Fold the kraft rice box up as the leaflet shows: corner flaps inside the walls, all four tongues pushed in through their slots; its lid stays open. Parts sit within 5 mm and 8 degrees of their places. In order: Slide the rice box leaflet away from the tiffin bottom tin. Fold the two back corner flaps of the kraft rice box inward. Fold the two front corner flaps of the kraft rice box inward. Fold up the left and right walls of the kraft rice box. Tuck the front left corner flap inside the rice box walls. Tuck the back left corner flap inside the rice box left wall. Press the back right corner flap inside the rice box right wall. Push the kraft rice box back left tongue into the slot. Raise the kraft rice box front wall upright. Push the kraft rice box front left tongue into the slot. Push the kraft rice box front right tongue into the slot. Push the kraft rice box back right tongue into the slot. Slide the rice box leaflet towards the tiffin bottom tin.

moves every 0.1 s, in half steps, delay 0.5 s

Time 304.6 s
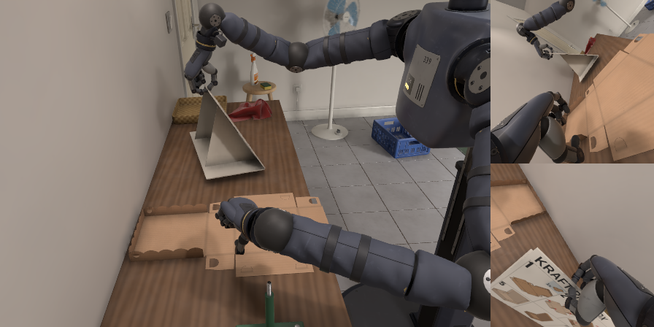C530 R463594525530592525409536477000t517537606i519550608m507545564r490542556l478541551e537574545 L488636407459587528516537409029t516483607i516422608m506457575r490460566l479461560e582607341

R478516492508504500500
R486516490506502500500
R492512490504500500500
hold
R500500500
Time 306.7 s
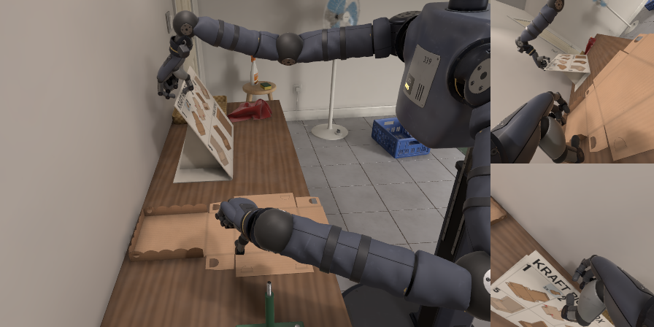C530 R445596525522595523403524493019t517522607i517569608m507543569r490540560l478540554e531568534 L488636407459587528516537409029t516483607i516422608m506457575r490460566l479461560e582607341

R583488427498450492500r500500502e520520528
R593494417496442492500r500500502
R587510417494440494500
R573524421492440496500
R559538426490442500500
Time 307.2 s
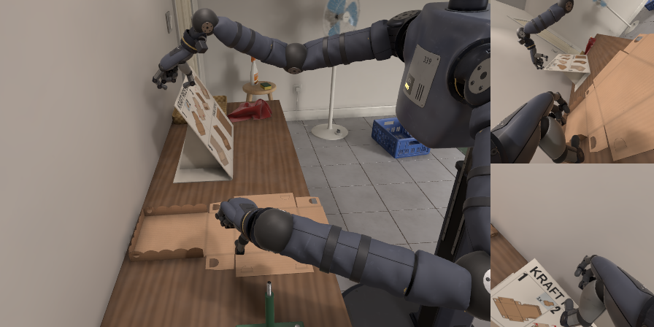C530 R445590521494598520402498481029t516517607i516578608m506543574r490541563l479539559e537577544 L488636407459587528516537409029t516483607i516422608m506457575r490460566l479461560e582607341

R551550430488446502500
R544562434486452506500
R538570438484454510500
R534578444482458514500
R530582448482464518500
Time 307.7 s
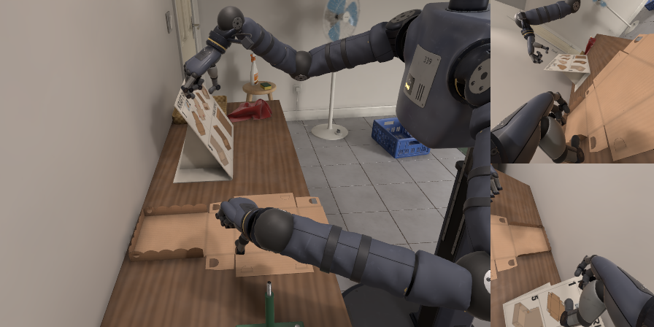C530 R469592497488599511429499430029t516517607i516578608m506543574r490540566l478539559e544588550 L489636407459587528515537409029t516483607i516422608m506457575r490460566l479461560e582607341

R528588452482468520500
R528590458482472522500
R524582468484480520500
R520568476488486516500
R514550484492492512500
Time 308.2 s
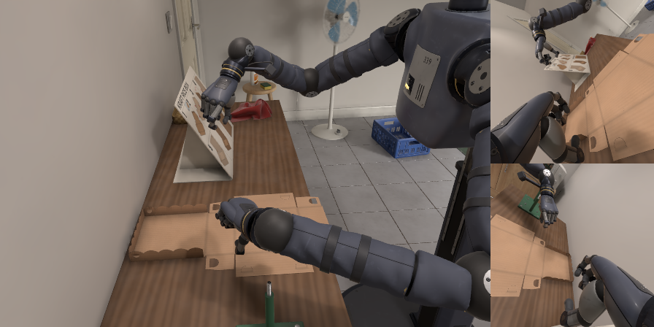C530 R480610479477597490466482408029t516517607i516578608m506543574r490541566l478539560e554604549 L489636407459587528516537409029t516483607i516422608m506457575r490460566l479461560e582607341

R510534490494496508500
R506520494496496504500
R504510496498498502500
hold
hold
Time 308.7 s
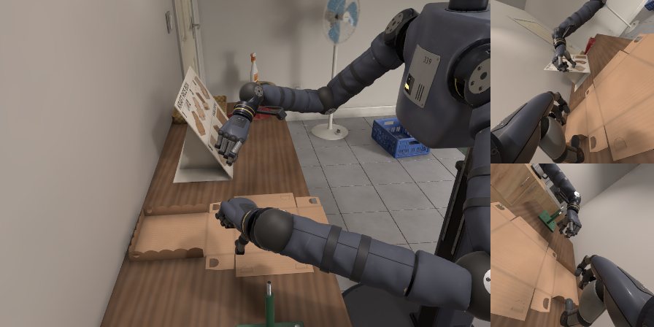C530 R485630469465589472489466406029t516517607i516578608m506543574r490541566l478539560e565615547 L489636407459587528516537409029t516483607i516422608m506457575r490460566l479461560e582607341

hold
Le500510510
Le504528526
Le506540538
Le504544544
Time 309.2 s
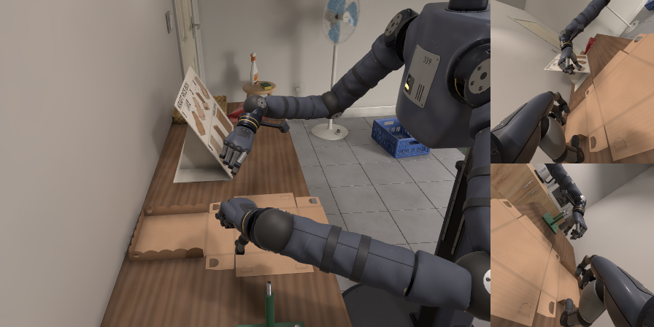C530 R487635467462587468493463407029t516517607i516578608m506543574r490541566l478539560e569618546 L489636407459587528516537409029t516483607i516422608m506457575r490460566l479461560e582607341

L500500500498500500500e502542548
Le500538550
hold
Le500508512
L500498500500500500500
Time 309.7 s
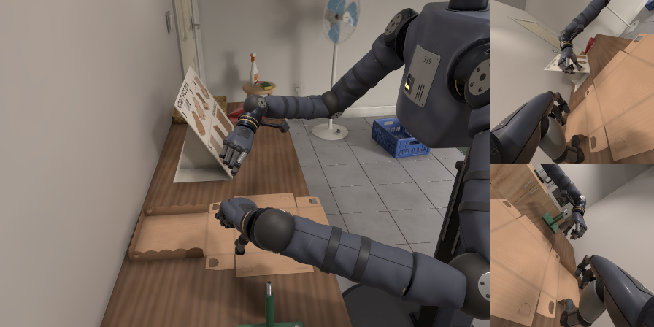C530 R487635467462587468493463407029t516517607i516578608m506543574r490540566l478539560e569618546 L489636407459587529515538409029t516483607i516422608m506457575r490460566l479461560e583612345

R500500500
L500500500
R498502500502498500500 L500504500498502498500
R488526498510492494500 L490524502490508492500
R478552494518488486500 L480550504482514486500
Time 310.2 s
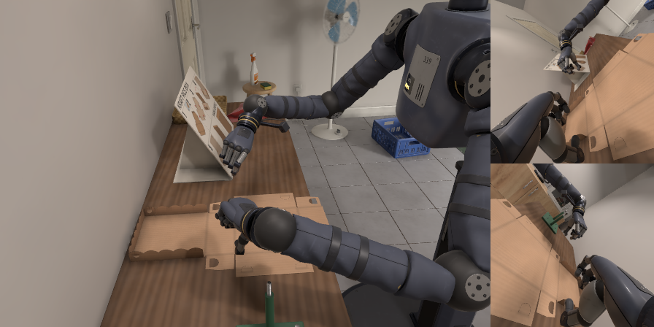C530 R487635467462587468493463407029t516517607i516578608m506543574r490541566l478539560e569618546 L488636407459587528515537408029t516483607i516422608m506456575r490460566l479461560e583620355

R472566494524484482500 L474564506478516480500
R474566494526484482500 L476564506476516480500
R480560494526486484500 L482560504476514480500
R486556494526488484500 L486556504476512480500
R490546496520492486500 L490546504482508484500
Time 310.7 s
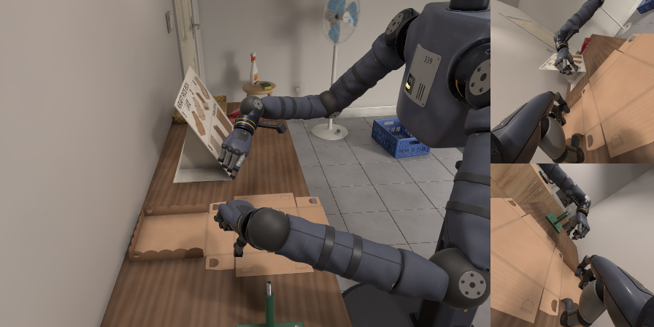C530 R485639467466590471496468405029t516517607i516578608m506543574r490541566l478539560e566617545 L487639407464590525513532406029t516483607i516422608m506456575r490460566l479461560e581619355

R494536498512498490500 L494534502488502490500
R498522500506500496500 L498522500
R500512500 L500512500498500498500
hold
R500506500
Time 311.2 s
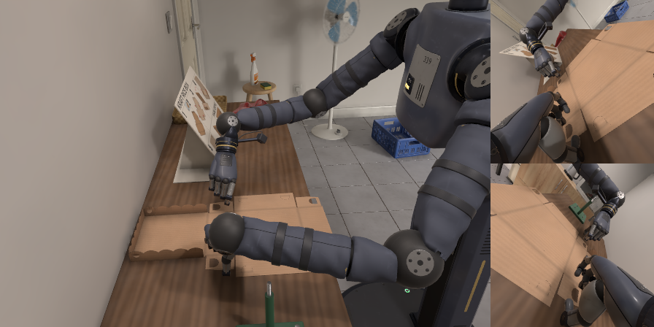C530 R480658466486599491505492400029t516517607i516578608m506543574r490541566l478539560e551610531 L482658408486599507503508400029t516483607i516422608m506457575r490460566l479461560e563614363

Rt501499500
Lt501501500
hold
R502504492 L500504504
R502504484 L500504508t502501500
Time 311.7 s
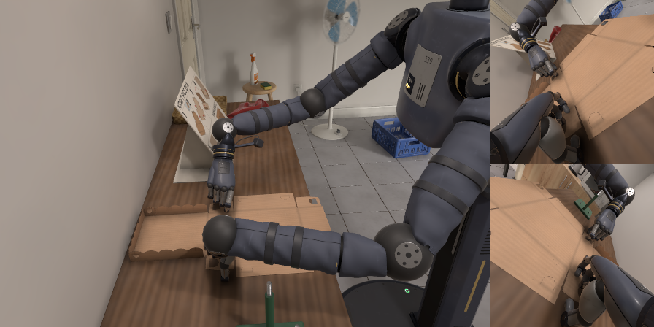C530 R480661466488599494505495400029t516517607i516578608m506543574r490540566l478539560e550609529 L482661408488599504503504400029t515483607i516422608m506457575r490460566l479461560e561613365

R502504484 L500504512t502500500
L500502518
R500504508 L498504528
R498504524 L498504538
R498504540 L500504552502500500500
R498504550 L498504560t500498499
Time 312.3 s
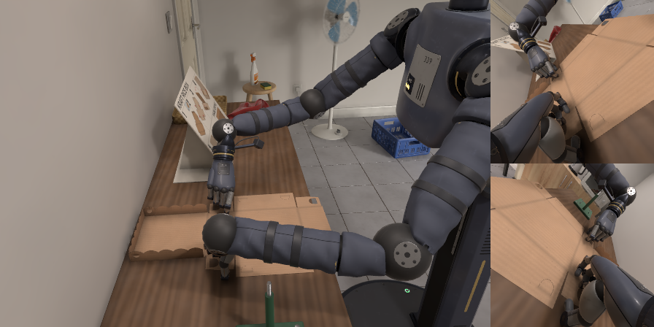C530 R480661464488599494505495400030t516516607i516578608m506543574r490540566l478539560e549609528 L482661409488599504503504400029t516484607i516422608m506457575r490460566l479461560e561613365

R498504546 L498504554t499498499
R500504534 L500504540t499497499
R500500518 L500500524
R500496504500500502500t501501500 L500496512502500504500
R500492498498500514500t500502499 L500492508502500516500
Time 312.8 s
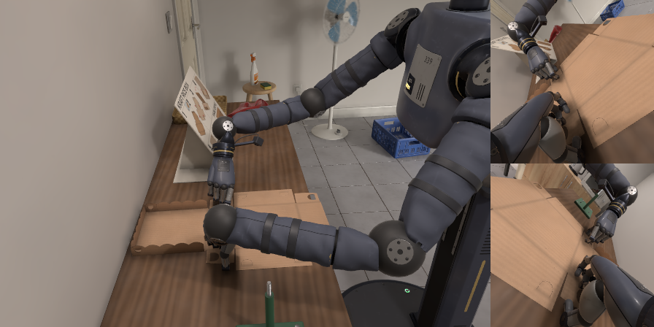C530 R479661472487599495505495400030t516516607i516578608m506543574r490540566l478539560e551609532 L482661419488599503503504400031t517485607i516422608m506456575r490460566l479461560e559615370

R502488496498500528500 L504488506500500526500t499498499
R506484492494500532500 L506482506502502532500
R506480490490498530500 L504480510508504532500
R504476488484494520500t499503499 L502478512514504522500
R502474486478492508500 L502476514520506508500t499497498
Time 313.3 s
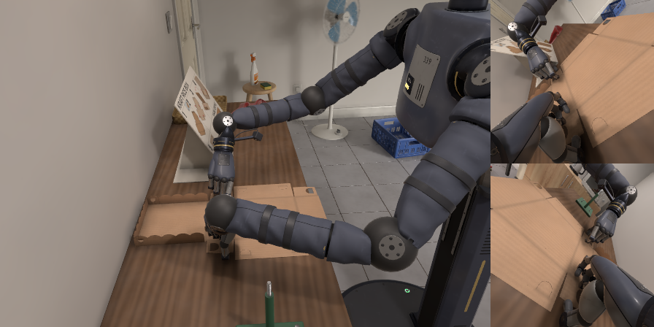C530 R479660477486599495505495400031t517515608i516578608m506543574r490541566l478539560e552609535 L481660424485599504503504400029t517484607i516422608m506456575r490460566l479461560e559615372

R502474482476490496500t499503499 L500474518524510498500
R502474478474490492500t499502499 L500474520526510494500
R502476474474490492500 L500476526528510494500
R502480472474492492500 L500480526528508496500
R498484472470508492500 L496484526530494494500t501501500
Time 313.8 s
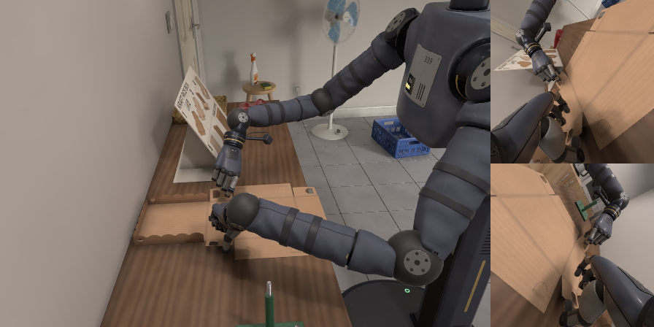C530 R479654475463592483510486401029t516516607i516578608m506543574r490540566l478539560e560614542 L481654426462592513499513401029t515483607i516422608m506457575r490460566l479461560e568620367

R496492470468526488500t501499500 L492492530534476492500t501502501
R492498470466542488500t501498501 L488500532534458492500t501503501
R486500468466554488500 L484502530534444490500
R484508474472560488500e556542484 L482506524530438490500
R482512478478562488500 L482510518524438490500e558534536
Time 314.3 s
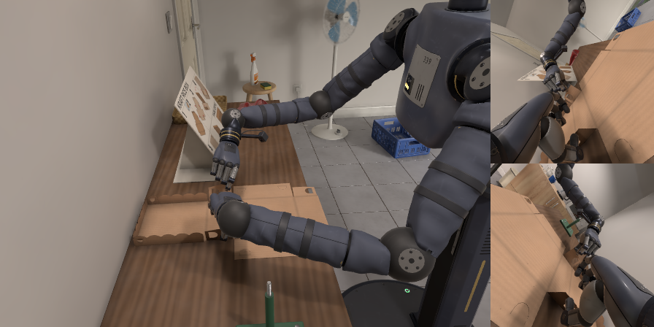C530 R479648468471587459512461409027t515518606i516578608m506543574r490541566l478539560e560616538 L481648433468587538496538408026t515481606i516422608m506457575r490460566l479461560e567621371

R484514486484558488500 L484514512516442490500e546524526
R488512490488552490500 L486514508512448490500e536518526
R492508492492538492500 L490510504508460492500e524514528
R494506496498524494500 L494504502502476496500e516508524
R500496504504496502500 L502494498496506502500
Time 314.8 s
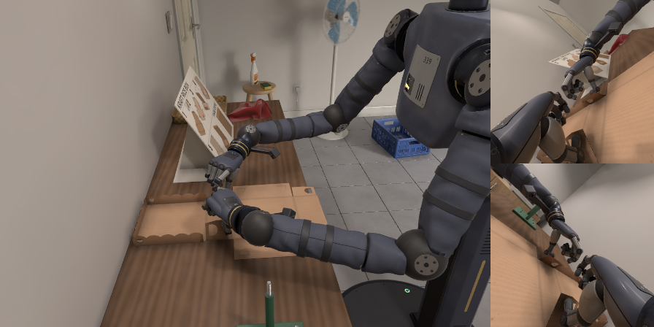C530 R475649460460579453469440426029t516516607i516578608m506543574r490540566l478539560e570624533 L477649440457579544537560429029t516484607i516422608m506456575r490460566l479461560e578629379

R510486510508466508500e463468568 L510484492492534508500
R512484524516450506500e447454574 L512484480484552506500e445452402
R512486530524442504500 L514488470476558502500
R514494534528440504500 L518492466472560500500
R516504534530442502500 L520504468470558498500
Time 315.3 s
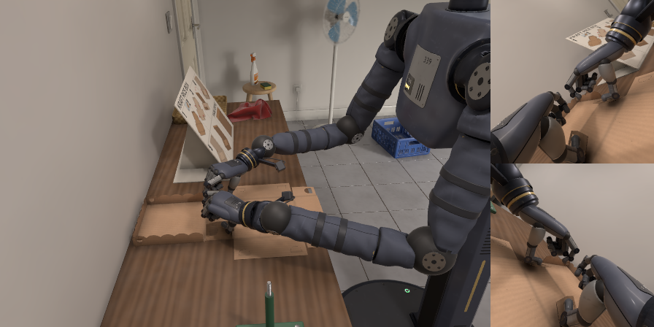C530 R473650459453579461444439444029t516516607i516578608m506543574r490541566l478539560e579630527 L474651441450579534561561449029t516484607i516422608m506456575r490460566l479461560e585633383

R530510534532448500500 L532510470468552496500
R548510534534456498500 L552510472466544494500
R568512533532470496500 L572510471468530494500
R584512531528484496500 L586510475472516494500
R604514527524492494500 L604514481478508492500
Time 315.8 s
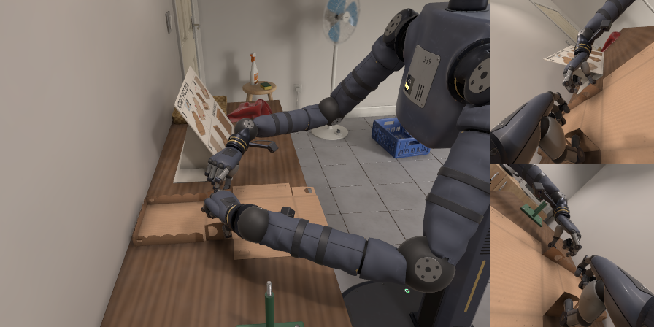C530 R477649466470586460484454413029t516516607i516578608m506543574r490541566l478539560e564618540 L479649434467587538524546414029t516484607i516422608m506457575r490460566l479461560e570620365

R616514525520496492500 L618516485480504490500
R610516521516498492500 L612516489484502490500
R592514513510498494500 L592512493490500492500
R582512509508500494500 L582510497494500494500
R578510509508500492500 L578510497494502494500
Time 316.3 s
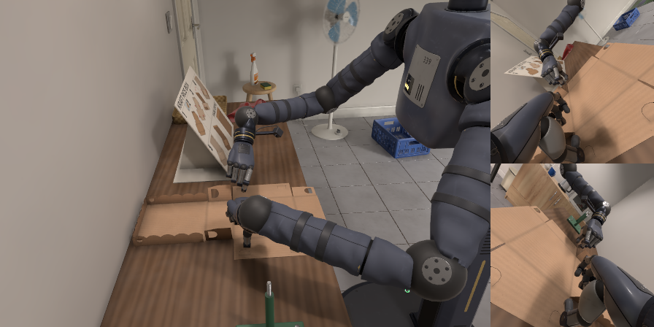C530 R498653476481596479505480402029t516516607i516578608m506543574r490541566l478539560e568614552 L500653426480596519503520402029t516484607i516422608m506457575r490460566l479461560e574615353

R554506506 L554508498496502494500
R522504502 L522504500
hold
hold
hold
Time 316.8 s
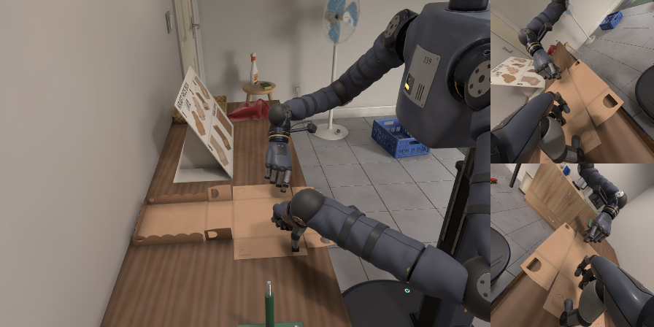C530 R524656480487599490505491401029t516516607i516578608m506543574r490541566l478539560e582613564 L527656424486599509503509400029t516484607i516422608m506457575r490460566l479461560e589613343

hold
R516512504504500500500 L516512496496498500500
R528524508508502500500 L528524494492498500500
R524520508 L524520496
R510512504 L512512500
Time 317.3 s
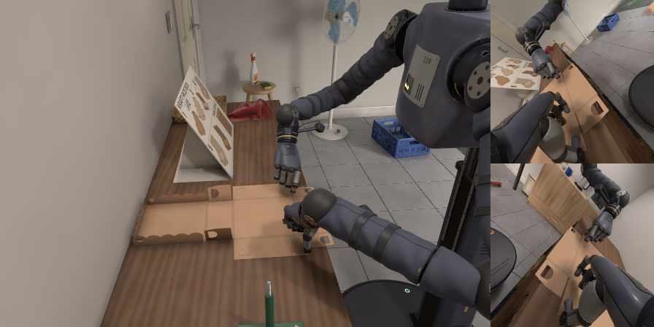C530 R527657480488599490505491401029t516516607i516578608m506543574r490541566l478539560e583612565 L530657424488599508503508400029t516484607i516422608m506456575r490460566l479461560e590612342

R502508500 L502508500
hold
R500506500 L500504500
hold
L500504502
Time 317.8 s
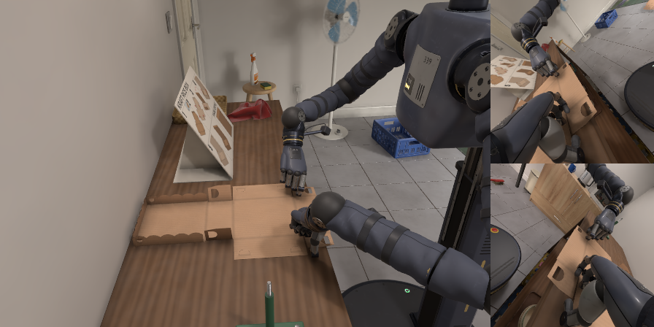C530 R532661482488599494504494400029t516517607i516578608m506543574r490541566l478539560e586612566 L534661423487599505503505400029t516484607i516422608m506456575r490460566l479461560e593612341

R500506492 L500504508
R500506486 L500504516
R500506484 L498504516
R500504488 L498502510
R500502492 L500498506
R502498496498498504500t501500499 L500494504500500504500
R502494496498498516500 L500490504500500516500t500499500
